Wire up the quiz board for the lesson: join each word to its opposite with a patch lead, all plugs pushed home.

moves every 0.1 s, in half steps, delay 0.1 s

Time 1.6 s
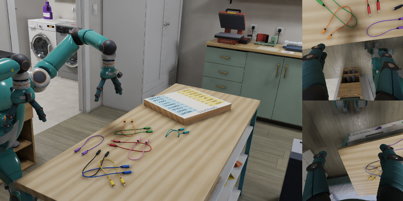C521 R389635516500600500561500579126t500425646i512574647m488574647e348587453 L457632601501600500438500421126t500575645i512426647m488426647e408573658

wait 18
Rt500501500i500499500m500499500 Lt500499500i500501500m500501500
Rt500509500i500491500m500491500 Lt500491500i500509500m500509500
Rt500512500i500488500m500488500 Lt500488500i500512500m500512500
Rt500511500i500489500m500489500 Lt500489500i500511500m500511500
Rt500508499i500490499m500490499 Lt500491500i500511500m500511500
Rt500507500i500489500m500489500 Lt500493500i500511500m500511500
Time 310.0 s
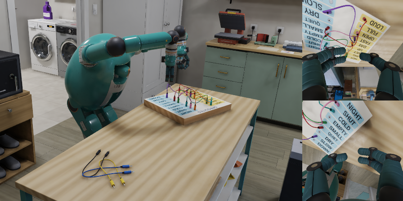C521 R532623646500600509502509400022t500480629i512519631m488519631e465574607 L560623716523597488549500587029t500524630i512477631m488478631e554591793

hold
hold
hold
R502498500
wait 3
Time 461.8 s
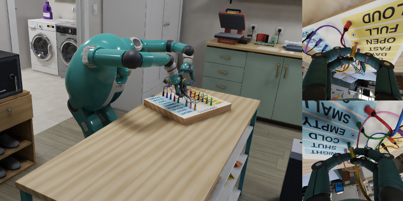C521 R557654673548588501534481592000t500489630i512511632m488501629e483590614 L566653724497587451593521531002t500512630i512490632m488496629e540609823

R500508500 L500504500500500500500
L500502500
hold
hold
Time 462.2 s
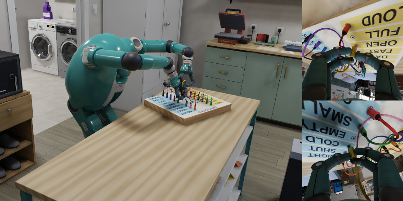C521 R557657673548588501533480593000t500489630i512511632m488501629e483592614 L566655724497587451593520531002t500512630i512490632m488496629e540610823

hold
R498510500502500500500 L502510500498500500500
R498520500504498499500 L502520502
R500522502 L498522502498500498500
R501516508 L492518499496500497500
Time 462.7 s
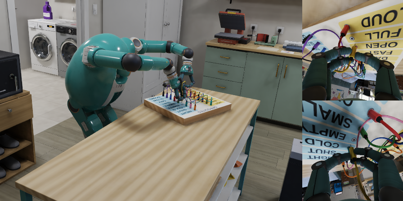C521 R557659673549587503532479592000t500489630i512511632m488501629e483594613 L566657725497587450593520531002t500512630i512490632m488496629e540611823

R504508517 L486510496
R506502519 L482502496
L486500496
R501500504
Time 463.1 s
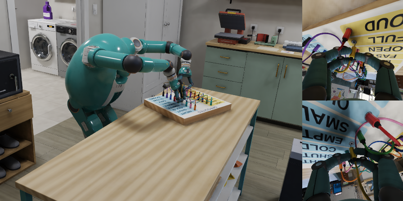C521 R558661676549587503532479592000t500488630i512511632m488501629e485595615 L563659724498586449593520530002t500512630i512490632m488496629e539612824

hold
hold
hold
R500502500e502496502 L500504500
R500504502e503494504 L500506500498498500500e497494504
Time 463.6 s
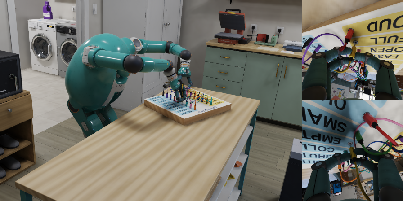C521 R558661677549587503532479592000t500488630i512511632m488501629e485595615 L563659724498586449593520530002t500512630i512490632m488496629e539612824

R500506502 L500508500
R500506500 L500506500
R500508500
hold
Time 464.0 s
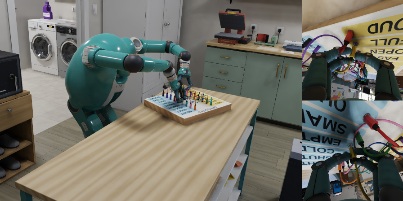C521 R558662677549587504532478592000t500489630i512511632m488501629e485595616 L563661724499585448593520531002t500512630i512490632m488496629e539611825

L500502500
Rt500506496i500491496m500500499
Rt500507496m500499499
Ri500490495
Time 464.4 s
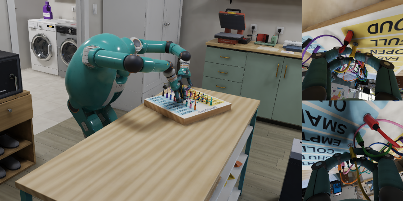C521 R558662677549587503532479592000t500489630i512511632m488501629e485595616 L563661724499585448593520531002t500512630i512490632m488496629e539611825

Rt500508496m500499499
hold
Rt500510494i500488494m500497498 Lt500493496i500509496m500502499
Rt500516489i500483490m500493495 Lt500488492i500512493m500506496
Rt500521484i500478486m500488492 Lt500484489i500516490m500509494
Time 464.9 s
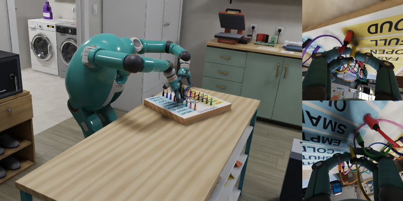C521 R558662677549587503532479592000t500489630i512511632m488500628e485595616 L563661724499585448593520531002t500512630i512490632m488496629e539611825

R500504500t500521483m500489492 L500504500
R502508500t500521483i500477485 L500508500t500484489i500517490
R502510500t500521483i500476485m500490492 L498510500t500482487i500519488m500506496
R502510500 L498512500t500480485i500521487m500508495
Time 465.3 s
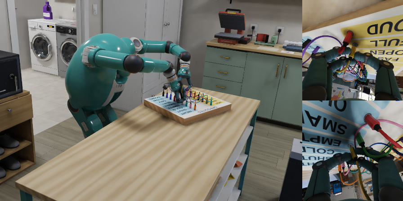C521 R558663677549587503532479592000t500490629i512512633m488497627e485595616 L563662724499585448593520531000t500511630i512489633m488501626e539612825

R500512500 L498512498t500479483i500523485m500509494
R500514502 L498514498
hold
R502508502 Lt500479484
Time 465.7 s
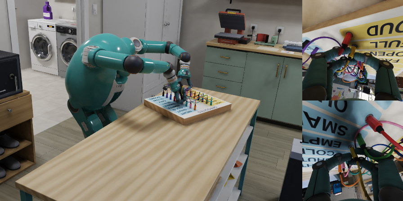C521 R558664677549587503532479592000t500490629i512512633m488497627e485596616 L563663723499585448593520531000t500510629i512489633m488503626e539612824

hold
hold
hold
hold
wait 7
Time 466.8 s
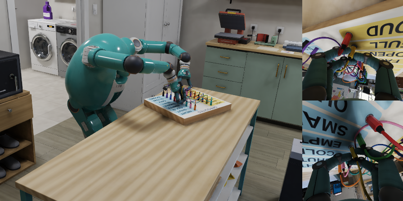C521 R558664677549587503532479592000t500490629i512512633m488497627e485596616 L563663723499585448593520531000t500510629i512488633m488503626e539612824

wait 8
Rt500519486i500477486m500493494 Lt500481485i500523485m500506495
Rt500510492i500487491m500502498 Lt500490492i500513491m500497500
Rt500498498i500499496m500515502 Lt500502499i500500496m500485504
Rt500492500i500504497m500520503 Lt500508501i500495498m500481505
Rt500491502i500505498m500520504 Lt500509501i500494498m500482504
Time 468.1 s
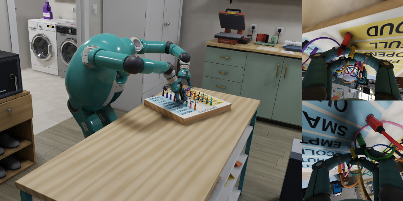C521 R558664677549587503532479592001t500489628i512513631m488502627e485596616 L563663723499585448593520531002t500511629i512488631m488497627e539613824

Rt500492502i500505500m500517504 Lt500508501i500494500m500486503
Rt500497501i500504500m500514504 Lt500503500i500495500m500494501
Rm500513504 Lt500500499m500499500
Rt500501500 Lt500499500
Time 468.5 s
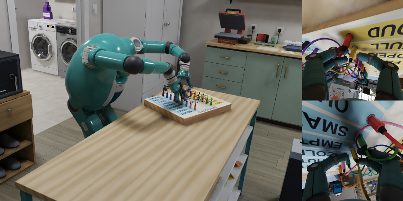C521 R558665676549587503532479592018t500481630i512517630m488515628e485597616 L562664723499585448593520531020t500519630i512483630m488482631e539613824

R499500504498500500500m500509504 Lt500499500
R499500504497500504500 L500500500502500500500i500499501m500501500
R501496504498498512500i500499500m500507504 L502498500510502499500
R501492504499498522500i500498500 L502496500518502498500i500500501
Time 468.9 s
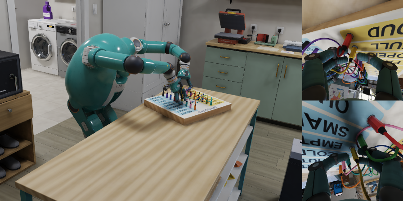C521 R558665676547588502533480592020t500482630i512519630m488519630e486597616 L563663723499586449593520531019t500518629i512482630m488483631e539613824

R499488504498496530500m500506504 L502492500525502497500
R499484504497496536500m500505504 L502490502531502498500i500501501
R499484504497496538500 L502488502534502498500i500502500
R499486504497496538500m500503503 L502488502534504498500
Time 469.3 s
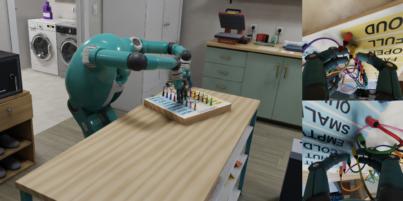C521 R557662676526597501535489593019t500482630i512517630m488519632e489594621 L563662724499594467594512533019t500518629i512482631m488483631e544612817

R499486504498496532500m500503502 L502490502533504498500
R499488504499496526500m500502501 L502490502531502498500
R500492502497498520500m500499499 L502490500526502499500
R500494500498498512500m500496498 L500494500520502499500
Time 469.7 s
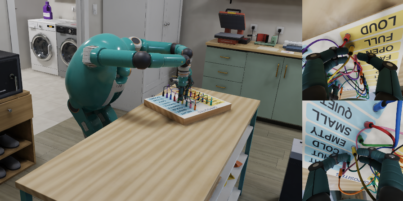C521 R556660677504600500533498594020t500482630i512517630m488522634e495593629 L563659725500600490594503533018t500518629i512483631m488483631e550611805

R500496500499500506500m500495498 L500496502514502500500
Rm500496498 L500496502510500499500
R500500500500500500500m500497498
Rm500498498
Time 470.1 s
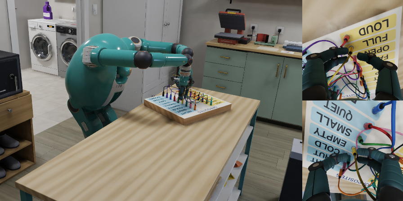C521 R556660677500600500533500594018t500482630i512517630m488517631e496593632 L563658726500600500595500532018t500518629i512483631m488483631e552610799

hold
hold
hold
Rt500505500i500496501m500495500 L500502498t500495500i500505500m500505500
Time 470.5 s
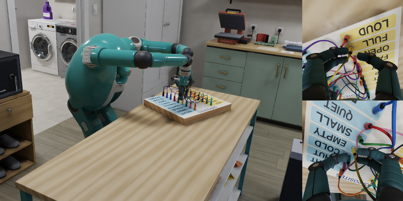C521 R556660677500600500533500594017t500482630i512517630m488516630e496593632 L563658726500600500595500532018t500518629i512483631m488483631e552610799

R500502498 L498504498
Ri500495500 L498504498i500505500m500505500
R500502500t500504500i500495500m500495500 Lt500496500i500505500m500505500
R500504500t500503500i500495500m500495500 L500504500i500505500m500505500
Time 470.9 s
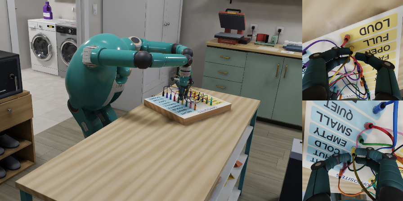C521 R556660676500600500533500594009t500487630i512513631m488513631e496594632 L563659725500600500595500532009t500513629i512488631m488488631e552610798

R500506500t500503500i500495500m500495500 Lt500497500i500505500m500505500
R500508500t500504500i500495500m500494500 L500506500t500496500i500505500m500505500
R500508500t500504500i500495500m500494500 L500510500t500496500i500505500m500505500
R500512500t500499500i500495500m500494499 L500514498t500496500i500505500m500505500
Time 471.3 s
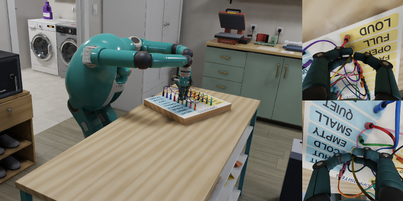C521 R556661676500600500533500594000t500491629i512507631m488509632e496594632 L563660725500600500595500532000t500510630i512493631m488493631e552610799

R500516500i500494499m500493498 L502518498t500496500i500505500m500505500
Rm500493498 L502526500t500499499i500501499m500501499
Rt500501500i500501500m500499499 L500532500t500497498i500502499m500502499
R500510500t500504499i500500499m500498499 L500532498t500497498
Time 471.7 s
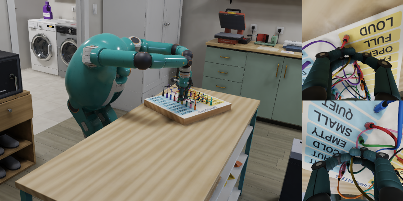C521 R556661677500600500533500594000t500489629i512501630m488505631e496595632 L563662725501600500595500533000t500508629i512498630m488498630e552612799

Rt500505498m500498498 L503532496
R502512498i500499500 L503534496502502502500
R504514499 L500534498
R504514499 L496532501
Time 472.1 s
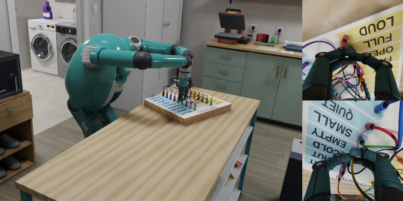C521 R556662677501600500533500594000t500490628i512501629m488505630e496595632 L564663725501600499595499532000t500508627i512499626m488500627e552612798

R502516498 L494534503
R502518498 L494532503
R502520500
R502524500 L496524501t500495500i500500503m500500502
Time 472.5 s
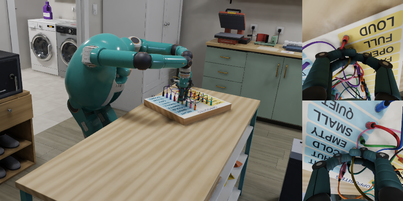C521 R556662676501600500533500594000t500491628i512501628m488505630e496595632 L564663725501600499595499532000t500508627i512499626m488500627e552612799

R502530498 L498516500
R503532496 L498508498
R501530496 L498502498
R500532498e502508502 L498500500t500497500i500500502m500499501
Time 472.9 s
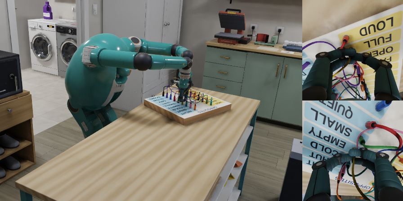C521 R557664676501600500533500594000t500491627i512500627m488505629e496596632 L563662725500600500595500532000t500507628i512499628m488500629e552612798

R498532500 L498498500
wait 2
Lt500496498
hold
Rt500502501
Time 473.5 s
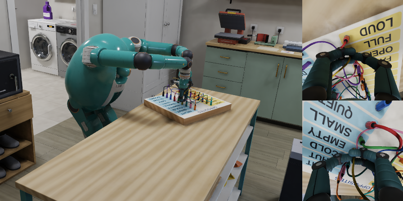C521 R557664677501600500533500594000t500491627i512500626m488504628e496595632 L563662725500600500595500532000t500508630i512498630m488498630e552612798

R498518500t500499502i500506504m500502502 L500498500t500500498i500496500m500496500
R498504500t500492503i500515505m500511502 L500496500t500509501i500487501m500487501
R498492500t500486504i500517504m500517502 L500492500t500515502i500484501m500484501
R498484502i500519504m500518502 L500486500t500515502i500482501m500483501
R500482502t500492501i500517502 L500488500
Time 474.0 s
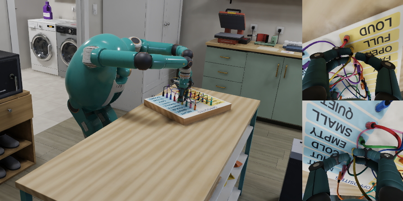C521 R556662676500600500533500594015t500482630i512512630m488515630e496595632 L563660725500600500595500532014t500517631i512487630m488487630e552611798

R500486500i500509500m500505500 L500492500t500504499i500493500m500493500
R500492500t500499499i500504500
hold
hold
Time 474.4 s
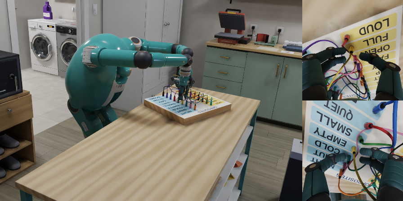C521 R556660676500600500533500594029t500477630i512523630m488523631e496593632 L563659725500600500595500532029t500523630i512477631m488478631e552610798

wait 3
R490486503t500497500i500502500m500503500 L494484511t500503500i500498500m500498500
R473470503t500489501i500511502m500511502 L489464523500496500500t500510501i500489502m500489502e495472524
R452450500498502498500t500486507i500519513m500519513 L482444532497480494500t500513507i500480514m500481513
R432438493497502494500t500476516i500525516m500525516e460448452 L475434533493464489500t500524515i500474516m500475516
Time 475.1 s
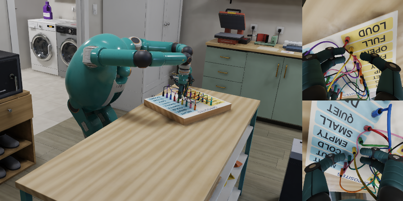C521 R554656677500600500533500594035t500474630i512525631m488525631e495591630 L562655728500600500594500533035t500526630i512475631m488475631e551608801

R420434481496504487500t500478514i500523513m500519512 L468434516492450487500t500523513i500481511m500480511
R411440470494508483500i500515505m500514505 L466440496490444487500t500517508i500487504m500486505
R406450461492510481500i500506501 L469440488486440486500i500494501
R407454457490510481500 L475436491483440488500
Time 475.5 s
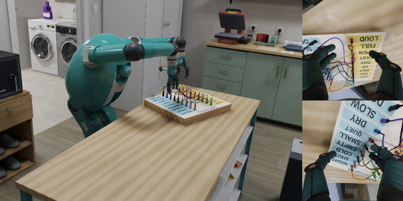C521 R537643673510599496537500593086t500448646i512553647m488550646e483580617 L556641731511599495578495563085t500552645i512450646m488450646e549600807

R405458459492508483500t500498499 L477432493483446490500t500501500
R404458463494506487500e413464452 L475432493485456492500t500501500
R405454469497504494500 L477450493491472495500e499464492
R410450476 L481470491e499466492
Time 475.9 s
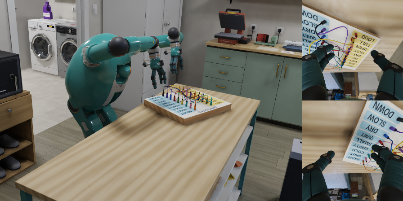C521 R517633664523597489542500591092t500445645i512554647m488554647e465572605 L551626729522597489547499588092t500555645i512446646m488446647e549593806

R423452476 L489488494e498476498
R437462474
R458480480
R478496487
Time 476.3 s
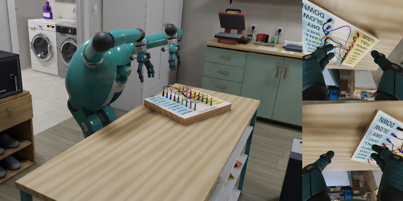C521 R500623658524596489543500590092t500445645i512554647m488554647e448567599 L548622728524596489543500590092t500555645i512446646m488446647e549587805

R491502495
hold
hold
hold
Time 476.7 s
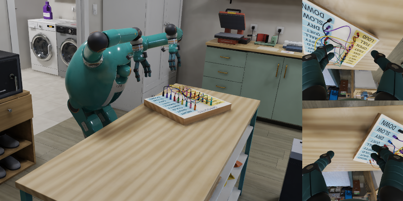C521 R497623656524597489543500590092t500445645i512554647m488554647e444568598 L548623728524597489543500590092t500555645i512446646m488446647e549588805

hold
hold
hold
hold
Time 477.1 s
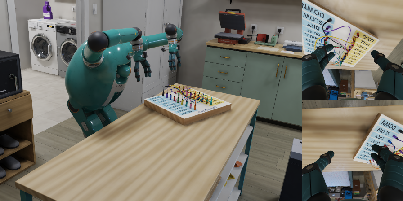C521 R497623656523597489543500590092t500445645i512554647m488554647e445568598 L548623728524597489543500590092t500555645i512446646m488446647e549588805

hold
hold
hold
hold
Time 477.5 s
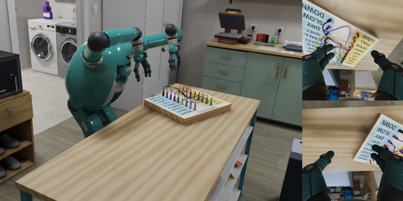C521 R497623656523597489543500590092t500445645i512554647m488554647e445568598 L548623728524597489543500590092t500555645i512446646m488446647e549588805

done
